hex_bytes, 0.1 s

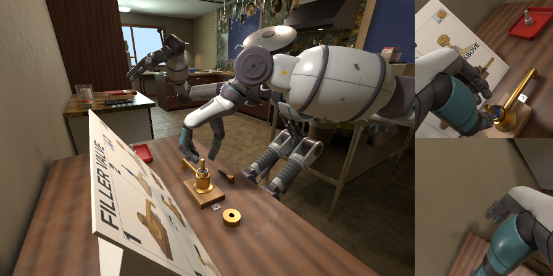R -327 42 941, -24 36 -90, -80 44 40, 119, tips 21 -14 152, 30 130 154, 6 130 155. L -13 242 458, 1 100 1, 100 -1 5, 23, tips 21 -36 153, 34 -80 154, 9 -80 154. Camera 375, 0 39 92, 100 1 0

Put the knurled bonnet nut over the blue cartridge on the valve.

8008007FF80080080000080080080080080080080080080073786B7CC807802754A657FF8308008007D57FE8017CE800
